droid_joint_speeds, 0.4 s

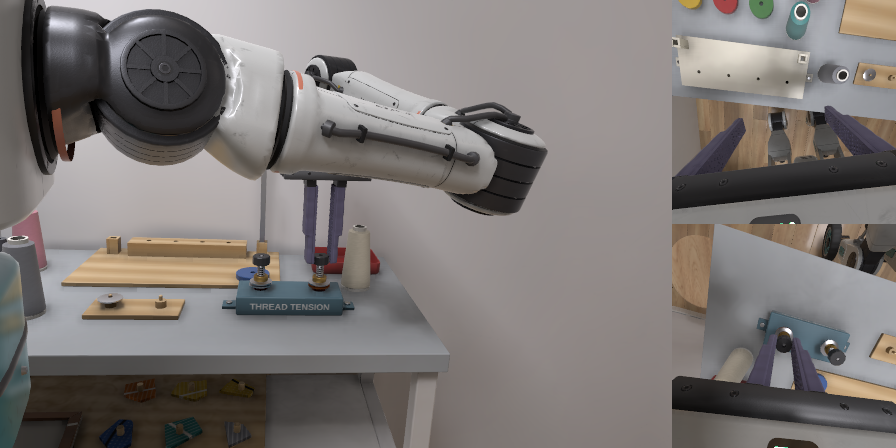R joints -18 80 32 112 -95 106 24, 335 -486 87, 0 0 -100, 13 99 0, 24. L joints 112 24 -86 106 -67 97 -96, 369 53 208, 0 0 -100, 0 -100 0, 128. Torso joints 290. Base. Camera -343 -218 316, 89 -38 -24, -38 -92 6

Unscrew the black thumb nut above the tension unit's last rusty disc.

[-0.11, 0.04, 0.07, -0.01, 0.04, -0.04, -2.23, 0.90, 0.00, 0.00, 0.00, 0.00, 0.00, 0.00, 0.00, 0.00, 0.000, 0.000, 0.000, 0.000]
